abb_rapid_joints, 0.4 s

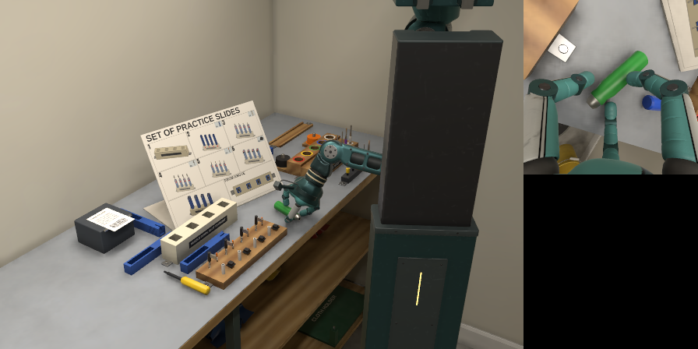R joints -75 -14 112 24 -72 80, 169 319 26, 41 36 -84, 89 -36 27, 48, tips 0 -33 152, 28 16 153, -28 16 153. Torso joints 804. Base. Camera -1316 272 922, 88 8 -46, 8 -100 -2
MoveAbsJ [-74.5,-13.7,111.5,24.1,-72.1,80.3], vmax, fine, tool0;
g_MoveTo 48.3;
Set_thumb [0.0,-33.0,152.3];
Set_index [27.6,16.0,152.5];
Set_middle [-28.2,16.3,152.6];
Set_torso [803.9];
Set_base [0.0,0.0,0.0];

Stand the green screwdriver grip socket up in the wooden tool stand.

MoveAbsJ [-74.4,-13.7,111.3,24.2,-71.9,80.1], vmax, fine, tool0;
g_MoveTo 38.0;
Set_thumb [0.0,-28.0,152.3];
Set_index [23.6,13.0,152.5];
Set_middle [-23.2,13.3,152.6];
